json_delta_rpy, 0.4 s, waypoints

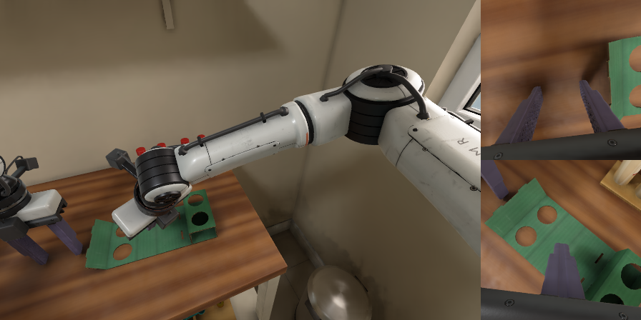R 502 80 927, 42 28 -86, 56 -83 0, 0. L 522 285 879, 0 -2 -100, 1 -100 2, 59. Base. Camera 152 -27 1351, 75 -24 -62, -31 -95 0

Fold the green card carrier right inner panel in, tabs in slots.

{"right": {"position": {"x": -24.6, "y": -86.0, "z": 12.7}, "rotation": {"roll": -0.5, "pitch": 0.3, "yaw": -14.8}}, "left": {"position": {"x": -0.3, "y": -0.9, "z": -1.8}, "rotation": {"roll": 0.3, "pitch": 0.0, "yaw": -0.1}, "grip": 0.65}, "base": {"forward": 0.0, "left": 0.1, "turn_left": 0.0}}
